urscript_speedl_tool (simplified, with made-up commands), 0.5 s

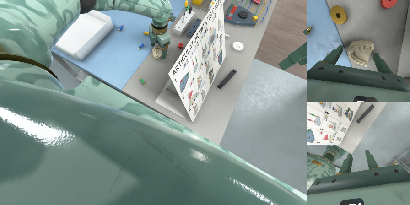R 332 252 201, 0 100 -1, 96 0 28, 40. L 25 548 510, 0 100 0, 54 0 -84, 92. Base. Head 30 69. Camera 572, 0 93 36, 100 0 0

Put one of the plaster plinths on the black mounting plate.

right: speedl(in_tool([0.000, 0.000, 0.000, 0.00, 0.00, 0.00]), a=5)
right: rq_move(163)
left: speedl(in_tool([0.000, 0.000, 0.014, 0.00, 0.00, 0.00]), a=5)
left: rq_move(41)
set_base([0.000, 0.000, 0.000])
set_head([0.00, 0.00])
